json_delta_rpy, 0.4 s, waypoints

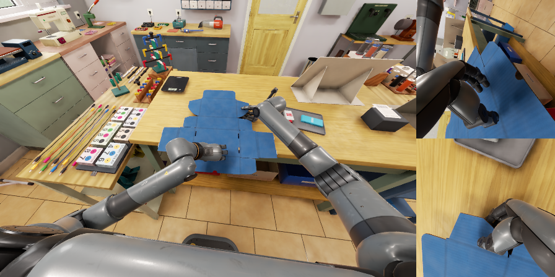R 782 -123 53, 59 76 -28, 14 -44 -89, 12, tips 17 38 124, 26 70 125, 6 63 125, -14 58 122. L 473 24 27, 56 -1 -83, -9 99 -7, 52, tips 17 -13 123, 27 -81 124, 6 -81 125, -16 -81 121. Base. Head 7 50. Camera 128 9 561, 63 7 -77, 11 -99 0

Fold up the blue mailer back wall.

{"right": {"position": {"x": -4.3, "y": -0.6, "z": 7.6}, "rotation": {"roll": 0.4, "pitch": -9.1, "yaw": 0.9}, "grip": 0.00, "thumb": {"thumb_x": 0.5, "thumb_y": 10.3, "thumb_z": -3.6}, "index": {"index_x": -1.0, "index_y": -7.3, "index_z": -1.6}, "middle": {"middle_x": 0.0, "middle_y": -5.0, "middle_z": -1.5}, "ring": {"ring_x": -0.4, "ring_y": -1.0, "ring_z": -0.4}}, "left": {"position": {"x": 73.0, "y": 21.5, "z": 15.8}, "rotation": {"roll": -0.8, "pitch": -15.7, "yaw": 2.0}, "thumb": {"thumb_x": 0.4, "thumb_y": 0.2, "thumb_z": -0.1}, "index": {"index_x": -0.2, "index_y": 0.3, "index_z": 0.2}, "middle": {"middle_x": 0.0, "middle_y": 0.2, "middle_z": 0.5}, "ring": {"ring_x": 0.1, "ring_y": 0.0, "ring_z": 0.0}}, "base": {"forward": 0.0, "left": 0.0, "turn_left": -0.1}}
